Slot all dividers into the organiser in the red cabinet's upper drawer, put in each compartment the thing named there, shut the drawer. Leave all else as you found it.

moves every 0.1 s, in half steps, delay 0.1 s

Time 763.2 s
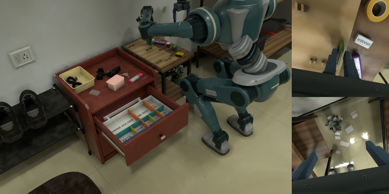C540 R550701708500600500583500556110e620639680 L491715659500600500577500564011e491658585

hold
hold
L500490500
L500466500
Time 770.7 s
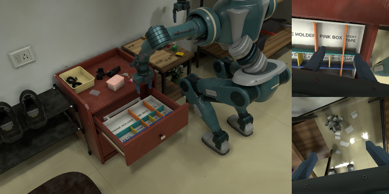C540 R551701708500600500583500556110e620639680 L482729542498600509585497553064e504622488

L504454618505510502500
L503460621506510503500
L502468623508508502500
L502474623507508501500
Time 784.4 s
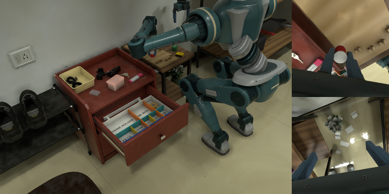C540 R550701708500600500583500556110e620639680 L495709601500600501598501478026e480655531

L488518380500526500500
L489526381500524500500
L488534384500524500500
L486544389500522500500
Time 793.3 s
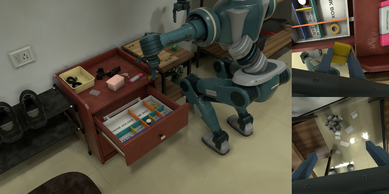C540 R551701708500600500583500556110e620639680 L495722558500600500465500594033e496632493

L507574399500472500500
L507574399498472501500
L506574401498472501500
L507574412500476500500
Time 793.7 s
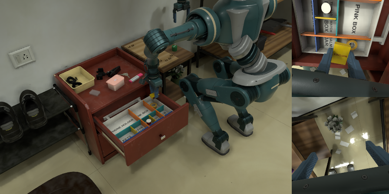C540 R551701708500600500583500556110e620639680 L496739536500600500446500584033e502626489

L505574429500480500500
L504564457500488500500
L502548483
L500526496
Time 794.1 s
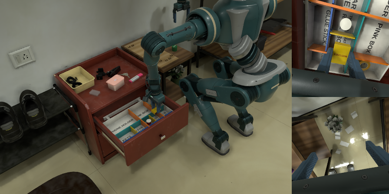C540 R550701708500600500583500556110e620639680 L498753523500600500436500577033e499630491

hold
hold
hold
L498516501498498501500
L497534499
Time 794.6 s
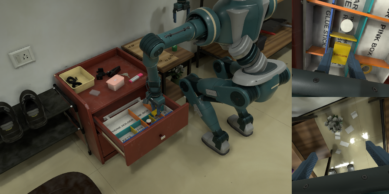C540 R551701708500600500583500556110e620639680 L497755523500600500436500577033e498632492

L497546499
L498546501
L499538503
L500526500
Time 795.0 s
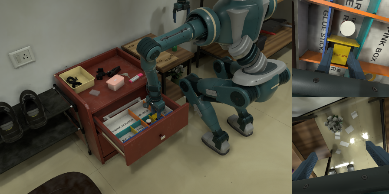C540 R550701708500600500583500556110e620639680 L497764523500600499435500576033e493639497

L502514499
L500504500
hold
hold
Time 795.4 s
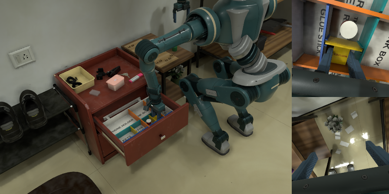C540 R550701708500600500583500556110e620639680 L497768523500600499435500576033e492642499

L500500500500500500510
L500500500500500500506
hold
hold
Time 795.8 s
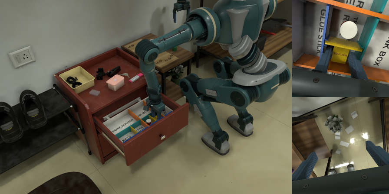C540 R550701708500600500583500556110e620639680 L497768523500600499435500576039e492642499

L500486500
L500462500
L497436506501504502500
L492420518500510500500e540444456
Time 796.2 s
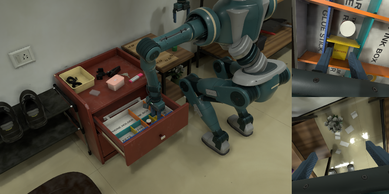C540 R550701708500600500583500556110e620639680 L497762523500600499435500576039e493639497

L484414538500520500540
L475414563502532499540
L469416578499542498540
L467418583499544498540
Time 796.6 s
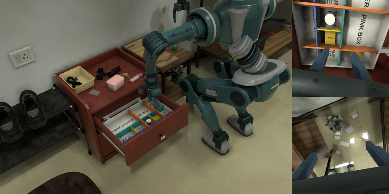C540 R551701708500600500583500556110e620639680 L493744533499600500450500587054e501629490

L470420588500546500538
L473422594500550500500
L479426597500552500500
L487430602502554499500
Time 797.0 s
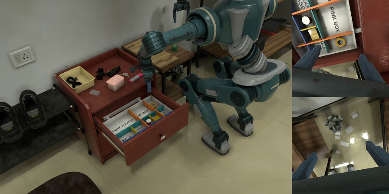C540 R551701708500600500583500556110e620639680 L487726551499600499484501599090e500629491

L496438607502558499500
L505448611500560500500
L516462611500562500500
L524474612500562500500
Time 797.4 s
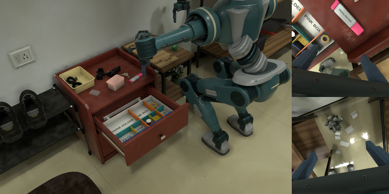C540 R550701708500600500583500556110e620639680 L486714574500600500527500596097e491638500

L527484610500560500500
L529494609500560500500e463550606
L529498609500562500500
L528498608501560502500
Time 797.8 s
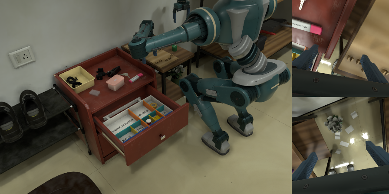C540 R550701708500600500583500556110e620639680 L492711598500600499567500574097e481651521

L529500609502560499500
L528502608502560499500
L528500608500562500500
L528498608501562502500
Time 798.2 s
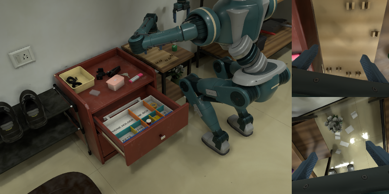C540 R550701708500600500583500556110e620639680 L498711621500600500593500537097e479658546

L528500608501562502500
L528500608503560501500
L527500606502558499500
L525500598502556499500
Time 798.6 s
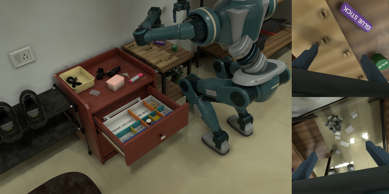C540 R550701708500600500583500556110e620639680 L504711645500600500600500492097e484660570

L520500580503546501500e536488572
L515500558501532502500e529488550
L506500533501518502500e518492529
L503500514
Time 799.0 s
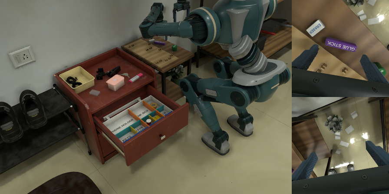C540 R550701708500600500583500556110e620639680 L508711660500600499593500462097e492658586

L499500503502502499500
hold
hold
L503520501
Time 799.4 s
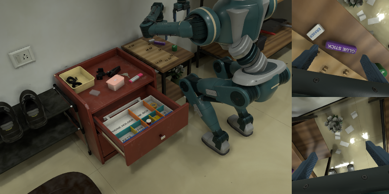C540 R550701708500600500583500556110e620639680 L508711661500600500592500460097e493657588

L503538501500502500500
L502544499
L500538500501502502477
L500524500
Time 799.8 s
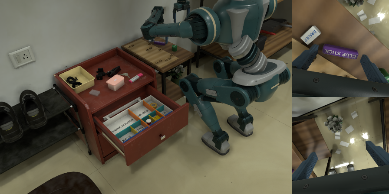C540 R550701708500600500583500556110e620639680 L508718661500600500591500459097e494660588

L500508500500500500500
hold
hold
hold
L500494500
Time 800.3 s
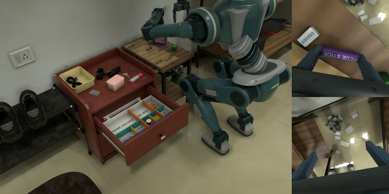C540 R550701708500600500583500556110e620639680 L508720661500600500591500459081e494662588

L500472500500500500490
L496448493500498500500
L486448457500490500500
L477462419500482500500
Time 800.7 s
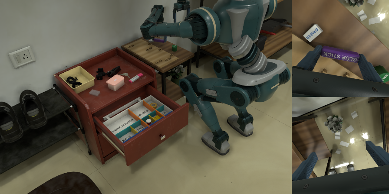C540 R551701708500600500583500556110e620639680 L508713660500600501592500460081e493660587

L471484391499478498500e446494399
L467500379499476498500e451492388
L465506371499474498500
L465506371497472499500
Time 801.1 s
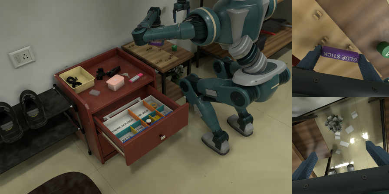C540 R550701708500600500583500556110e620639680 L501710636499600501597501476081e483658567

L464506374497472499500
L463508372499472498500
L465508371499474498500
L468508372499474498500
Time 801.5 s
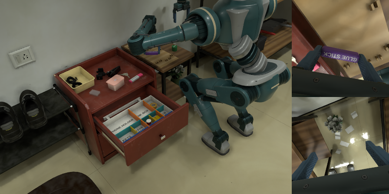C540 R550701708500600500583500556110e620639680 L495711612500600501600500494081e479655539

L475512373498472501500
L484518372498472501500
L496526373499474498500
L506534375499474498500
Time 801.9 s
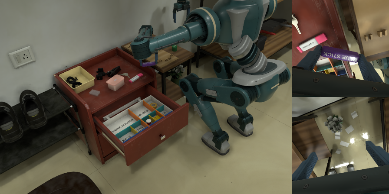C540 R550701708500600500583500556110e620639680 L490714581499600500599501516081e485646511

L512546378500476500500
L517554382500476500500e556444436
L519558383500476500500e554454448
L520560385500476500500e545456465
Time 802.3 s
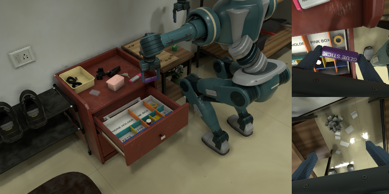C540 R551701708500600500583500556110e620639680 L492723558500600500595500532081e497632493

L520560385500478500500e537460476
L520560385500478500500
L519558388498476501500
L519558388497476499500
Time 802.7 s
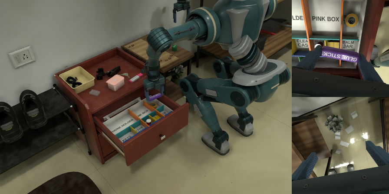C540 R551701708500600500583500556110e620639680 L497738530500600501586500550081e506623486

L520560389499478498500e509504491
L518558398500480500500
L512554433500486500500
L507548467
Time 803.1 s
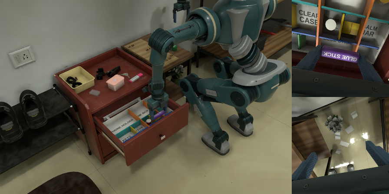C540 R550701708500600500583500556110e620639680 L501751508500600500577500564081e507624485

L502528490498498501500
L501508497
hold
L500500500
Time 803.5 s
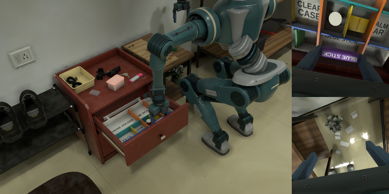C540 R551701708500600500583500556110e620639680 L502756506499600500576501565081e506629485

L498502501
L497516504
L497532504502500499500e475528518
L497544504e468536524
L501546502e467538527
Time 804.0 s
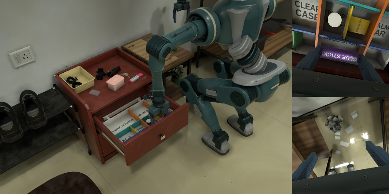C540 R551701708500600500583500556110e620639680 L501759506500600500576500565081e503632487

L499536503e474532523
L500526500e480522518
Le490512510
L500504500
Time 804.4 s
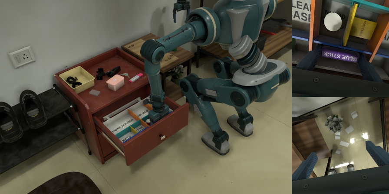C540 R550701708500600500583500556110e620639680 L501767506500600501576500565081e498639492

hold
hold
L502500499500500500510
L502500499500500500506
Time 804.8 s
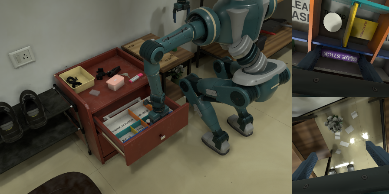C540 R551701708500600500583500556110e620639680 L501768506500600501576500565081e497640492

hold
hold
L500496500
L500474500
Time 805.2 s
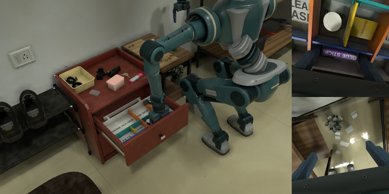C540 R550701708500600500583500556110e620639680 L501768506500600501576500565087e497640492

L500448504500498500460
R500500500 L501428527500494500460e516436492
L498422556502488499463e512438501
L495424584501480497500e512452501
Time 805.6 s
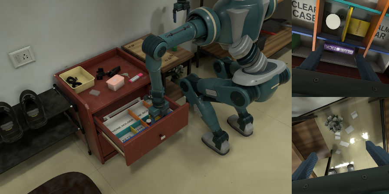C540 R550701708500600500583500556110e620639680 L501758508500600501575500567070e500631490

L494428603501476497500e512470496
L497430608503476496500e511486494
L497432608503476496500
L495432609500474496500
